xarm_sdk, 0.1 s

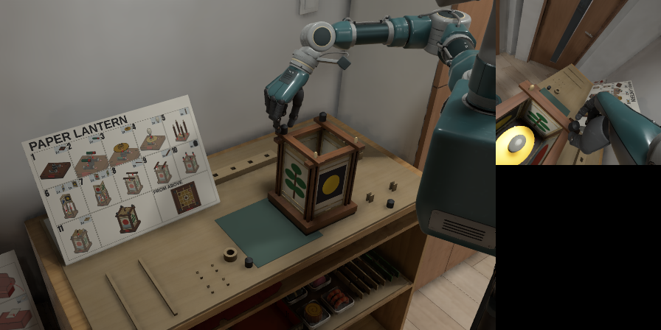R 477 -183 254, 2 4 -100, 32 95 4, 14, tips 15 26 124, 15 68 126, 6 44 71, -10 41 63, -21 40 57. Base. Camera 50 780 881, 39 -71 -58, -88 -48 0
arm.set_servo_cartesian([477.2, -183.4, 254.3, 177.5, 0.4, 161.2])
arm.set_gripper_position(126)
arm.move_thumb(15.4, 26.5, 124.4)
arm.move_index(15.3, 67.8, 125.8)
arm.move_middle(6.3, 43.6, 71.1)
arm.move_ring(-9.9, 40.6, 63.5)
arm.move_little(-21.5, 39.5, 57.4)
base.move(0.0, 0.0, 0.0)

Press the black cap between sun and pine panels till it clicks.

arm.set_servo_cartesian([476.8, -183.1, 267.7, 178.6, 0.4, 161.2])
arm.set_gripper_position(128)
arm.move_thumb(15.6, 26.2, 124.4)
arm.move_index(15.2, 67.9, 125.8)
arm.move_middle(6.3, 42.8, 73.4)
arm.move_ring(-9.9, 40.5, 64.6)
arm.move_little(-21.3, 39.4, 58.7)
